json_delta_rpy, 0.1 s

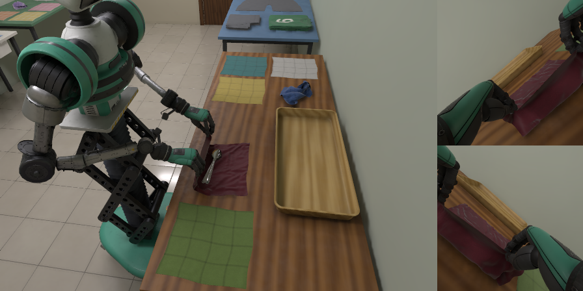R 349 -99 872, 37 7 -93, 91 16 37, 0, tips 14 46 123, 21 54 126, 4 54 125, -13 49 122, -28 51 109. L 347 117 870, 36 -5 -93, -92 16 -37, 0, tips 11 -48 124, 22 -48 125, 2 -55 127, -13 -47 122, -28 -49 109. Base. Camera 575 -858 1680, -14 74 -66, 99 15 -3

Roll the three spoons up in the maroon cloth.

{"right": {"position": {"x": 6.9, "y": -0.1, "z": -1.2}, "rotation": {"roll": -0.2, "pitch": 0.3, "yaw": 0.0}, "thumb": {"thumb_x": 0.0, "thumb_y": 0.9, "thumb_z": -0.9}, "index": {"index_x": -0.6, "index_y": -0.9, "index_z": 0.3}, "little": {"little_x": -0.1, "little_y": -1.0, "little_z": 0.0}}, "left": {"position": {"x": 6.1, "y": 0.2, "z": -1.4}, "rotation": {"roll": 0.1, "pitch": 0.3, "yaw": 0.0}}}
